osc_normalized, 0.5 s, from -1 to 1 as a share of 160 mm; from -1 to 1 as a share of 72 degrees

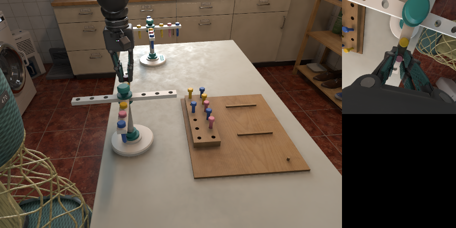R 538 93 206, 1 -1 -100, -100 0 -1, 17. Base. Camera 624 -602 573, 6 78 -62, 99 -10 -2

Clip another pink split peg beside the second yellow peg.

[0.000, 0.000, 0.020, 0.004, 0.004, 0.000, 0.46, 0.000, 0.000, 0.000]
